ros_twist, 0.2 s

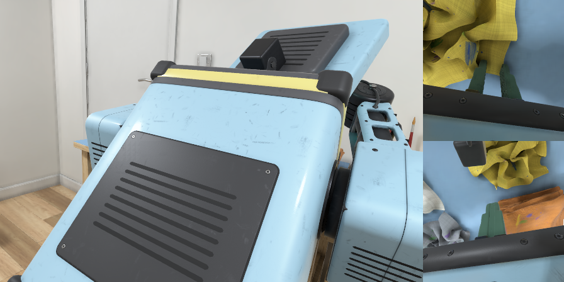R 587 65 910, 17 0 -98, 98 1 17, 0. L 615 222 795, 5 -4 -100, -85 52 -7, 24. Base. Camera -307 -187 1058, 85 48 -23, 51 -86 9

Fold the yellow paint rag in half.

right_twist: {linear: {x: 0.000, y: 0.000, z: 0.000}, angular: {x: 0.00, y: 0.00, z: 0.00}}
right_gripper: {position: 0.000}
left_twist: {linear: {x: 0.013, y: -0.010, z: 0.001}, angular: {x: 0.00, y: 0.02, z: 0.00}}
left_gripper: {position: 0.028}
cmd_vel: {linear: {x: 0.000, y: 0.000}, angular: {z: 0.00}}
